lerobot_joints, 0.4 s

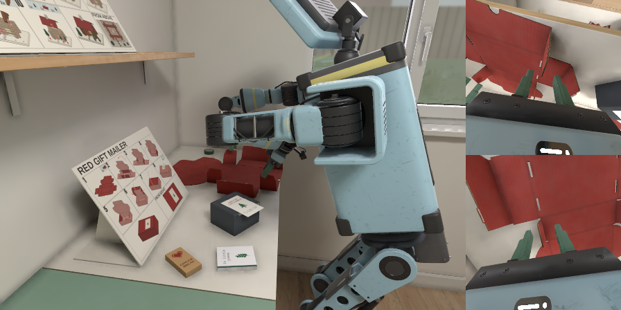R joints 106 26 -99 50 104 -89 7, 596 -260 89, -24 10 -97, -24 96 16, 45. L joints 100 -2 -104 118 -133 99 -43, 341 -63 89, 50 -1 -87, -23 96 -15, 40. Torso joints 450. Base. Camera -61 934 535, 45 -83 -34, -87 -49 2
{"right_j1.pos": 105.8, "right_j2.pos": 26.1, "right_j3.pos": -98.9, "right_j4.pos": 49.5, "right_j5.pos": 104.3, "right_j6.pos": -88.9, "right_j7.pos": 7.2, "right_grip.pos": 41, "left_j1.pos": 99.6, "left_j2.pos": -1.5, "left_j3.pos": -103.9, "left_j4.pos": 117.7, "left_j5.pos": -132.7, "left_j6.pos": 98.8, "left_j7.pos": -43.2, "left_grip.pos": 36, "t1.pos": 449.7, "forward.pos": 0.0, "left.pos": 0.0, "turn_left.pos": 0.0}

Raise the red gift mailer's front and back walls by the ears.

{"right_j1.pos": 103.5, "right_j2.pos": 25.2, "right_j3.pos": -98.8, "right_j4.pos": 46.4, "right_j5.pos": 103.3, "right_j6.pos": -87.5, "right_j7.pos": 4.9, "right_grip.pos": 0, "left_j1.pos": 97.9, "left_j2.pos": -2.4, "left_j3.pos": -106.3, "left_j4.pos": 115.4, "left_j5.pos": -135.0, "left_j6.pos": 97.1, "left_j7.pos": -42.8, "left_grip.pos": 0, "t1.pos": 449.5, "forward.pos": 0.0, "left.pos": 0.0, "turn_left.pos": 0.0}
